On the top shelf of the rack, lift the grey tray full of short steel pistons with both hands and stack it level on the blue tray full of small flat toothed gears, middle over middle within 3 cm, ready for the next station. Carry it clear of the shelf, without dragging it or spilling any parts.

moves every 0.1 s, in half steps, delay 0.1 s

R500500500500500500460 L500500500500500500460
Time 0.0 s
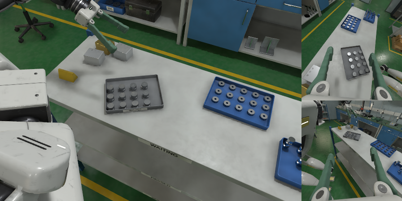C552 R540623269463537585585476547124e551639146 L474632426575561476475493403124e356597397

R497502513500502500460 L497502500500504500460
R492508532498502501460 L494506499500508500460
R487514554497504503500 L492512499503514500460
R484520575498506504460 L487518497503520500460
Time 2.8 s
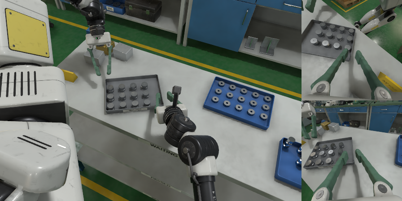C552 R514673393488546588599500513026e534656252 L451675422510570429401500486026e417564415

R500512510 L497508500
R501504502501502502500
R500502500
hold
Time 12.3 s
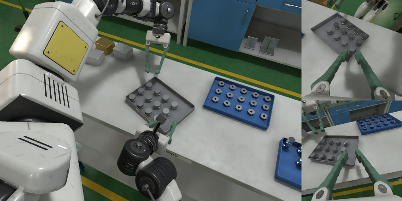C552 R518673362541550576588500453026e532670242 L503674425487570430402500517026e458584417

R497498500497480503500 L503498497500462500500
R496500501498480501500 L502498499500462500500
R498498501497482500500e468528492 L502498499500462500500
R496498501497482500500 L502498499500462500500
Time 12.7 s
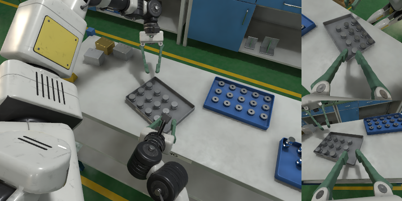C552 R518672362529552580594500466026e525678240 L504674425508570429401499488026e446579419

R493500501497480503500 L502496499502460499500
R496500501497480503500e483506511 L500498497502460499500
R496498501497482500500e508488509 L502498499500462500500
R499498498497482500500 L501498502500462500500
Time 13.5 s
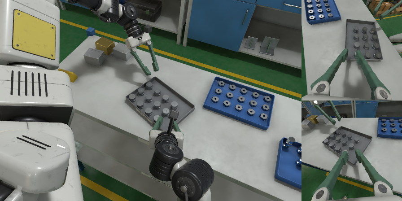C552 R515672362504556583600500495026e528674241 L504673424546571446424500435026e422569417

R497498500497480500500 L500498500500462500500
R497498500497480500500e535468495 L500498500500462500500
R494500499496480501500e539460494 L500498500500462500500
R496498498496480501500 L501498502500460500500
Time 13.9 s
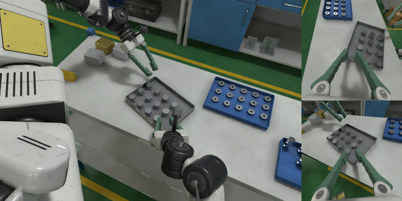C552 R515672362492558581600500509026e536666240 L504672424560570461446500416026e413564414

R497500500497480500500e529466497 L500498503500460500500
R497500500497480500500e533462496 L498498501500462500500
R497498500497480500500 L498498501501462502500
R496498498497480500500 L498498501501462502500
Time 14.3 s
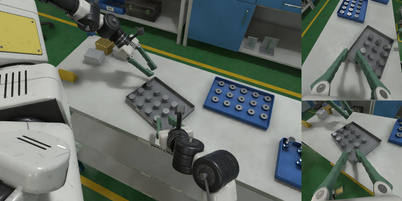C552 R514672362481560577597500524026e542659239 L504672425568571481473500404026e407560410

R494498499497480500500 L498498501500462500500
R494500499497480500500e518466503 L498498501500462500500
R497500500496482498500e524456501 L498500501500462500500
R499500498496482498500 L498500501500462500500
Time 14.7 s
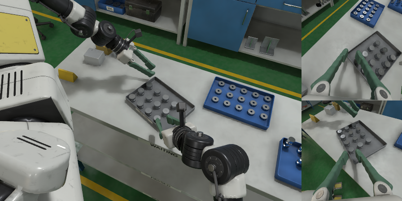C552 R513672362470562572593500538026e546652240 L504672425571571501501500400026e404557407

R496502498497480500500 L496500501500460500500
R496502498497480500500e512464508 L496500501500460500500
R497502500499480498500e518454506 L497502503500462500500
R499502498497480497500 L498504501501462502500
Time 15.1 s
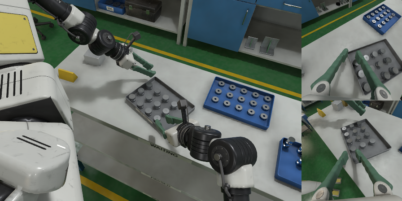C552 R512672362461564566586500551026e548644242 L503672425568571521531500405026e406554406

R497506497496482498500 L497504500501462502500
R496508498497482500500 L496506501500462500500
R496510498499480498500e500468516 L496510501500462500500e565488501
R497510500497482497500e501464514 L497512500500466500500e563496505
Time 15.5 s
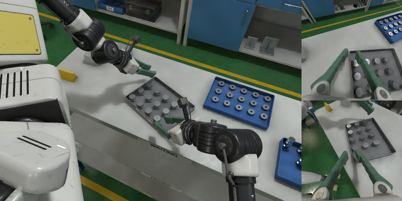C552 R511674361452566558578500563026e548638245 L502673426559571540556500417026e417552406

R500512500499486498500e500468513 L498512501500472500500e556502506
R497510500499490498500e501478507 L497508500500480500500e541504506
R500504500e503484503 L498504501500488500500e525504503
R499502498e503492503
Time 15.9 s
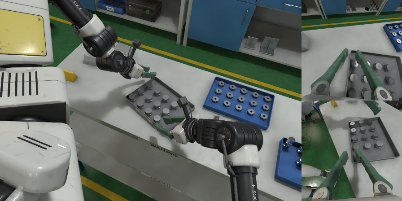C552 R511676361449567554572500569026e549633247 L502675426552570548568500427026e425553407

R500500500500500500500
R500500500
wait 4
R501502502
hold
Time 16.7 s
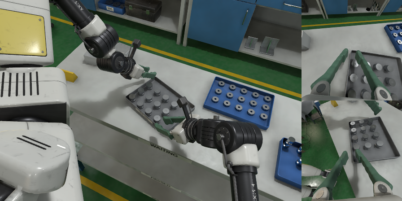C552 R511676361449567554572500569026e549632247 L502675426552571549569500427026e425553407

hold
hold
R493518504 L504518505
R486534509500502500500 L508536509
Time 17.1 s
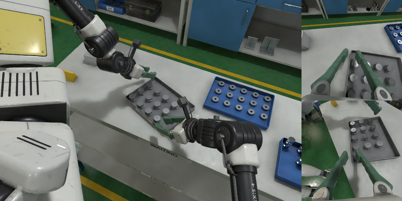C552 R511677362449567554572500569026e548633248 L502676426552570549569500427026e426554408

R486540511 L509540511
R490534510 L508534509
R494526505 L505524506
R495518504 L503518503
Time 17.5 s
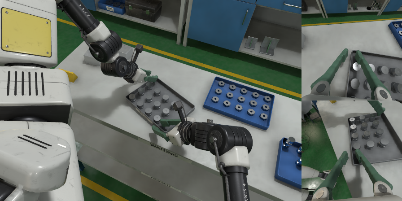C552 R509685364449567554573500568026e546637249 L504684428552571549569500427026e428562413

R495510504 L503512503
R497508503 L503508503
L503504500
hold
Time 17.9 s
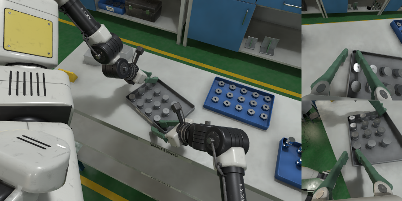C552 R508687364449567554573500568026e546638249 L504686429552571549569500427026e428564415

hold
R500500500500500500474 L499500498500502500474
hold
hold
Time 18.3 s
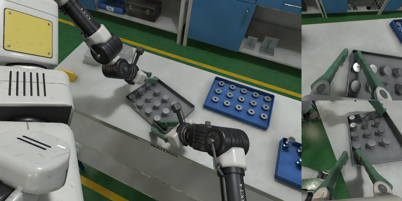C552 R508687364449567554573500568023e546638249 L504686428552570548568500427023e427564415

hold
hold
hold
hold
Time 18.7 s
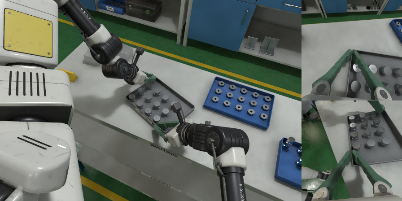C552 R508687364449567554573500568002e546638249 L504686428552571548568500427002e427564415

hold
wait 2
R499494498 L500494503500498503500
R499488498498500501500 L500488503
R502476499 L501476502501500502500
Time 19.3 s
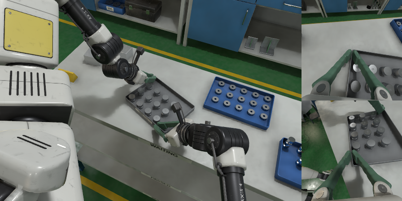C552 R508686365449567554573501568001e546638249 L504686428551572548569500427002e429563414

R500464497 L500464500
R499456496501500502500 L500454500
R500452497 L500454500
R502458496 L500456500
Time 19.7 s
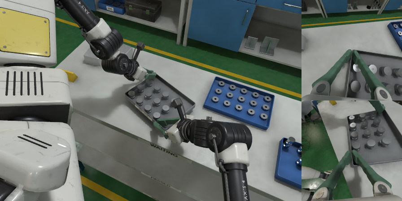C552 R508679364449567554573501568001e546634250 L504678428551572548568500427002e427556410

R500468497 L498466501e481486487
R502480499 L498480501e486496496
R502488499 L500488503
hold
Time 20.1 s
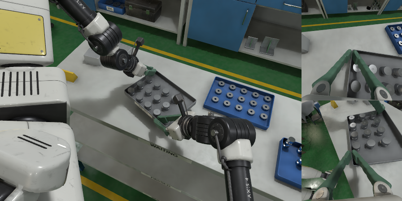C552 R508676365448567554573501569001e547632250 L504675428551572548568500427002e424554408

hold
R510492497500504500500 L517492502502502499500
R519492498500506500500 L533492502502506499500
R531492500501510502500 L549492504500510500500
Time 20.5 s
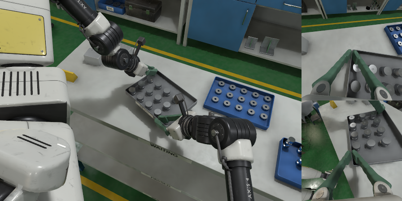C552 R510676364450567555574501567001e547632249 L507675428552572547567500426002e426555409

R540492501501512502500 L563492505500512500500
R548492502500514500500 L582490505502514499500e545510502
R555492501500518500500 L595490505502516499500
R559492503500520500500 L602490505502518499500e540532517
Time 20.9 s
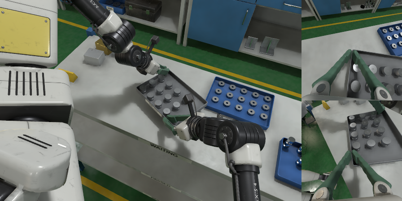C552 R520675365456567560581501559001e549632246 L524675429556572541559500419002e435557410

R561492505501520502500 L603488503502520499500
R562490506500518500500 L602488505500520497500
R562490506500520500500 L605488502502520496500e553530505
R562490506500520500500 L607486501503518497500e550534508
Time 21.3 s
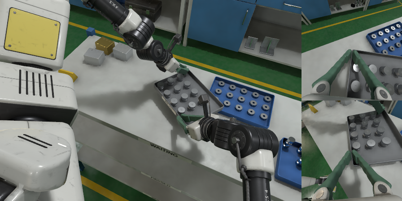C552 R533675367465567565588501547001e551631244 L546675429561572532546500411002e445563412

R562490506503520500500 L605486499502518499500e554532503
R563490508503520500500 L605486499500520497500e552536504
R563490508500520500500 L604488498502520496500e551544505
R562490509500520500500 L605486499502520496500e554546503
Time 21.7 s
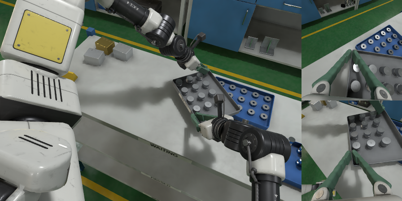C552 R546675369474567570594501534001e552630243 L568675429565572523533500406002e457571413

R562492509501520502500 L604486498502520496500e557550500
R564490509503520500500 L606484497502518496500e560550495
R564490509502520499500 L603486496502518496500e567548487
R561490512500518500500 L600488496502518496500e567548481
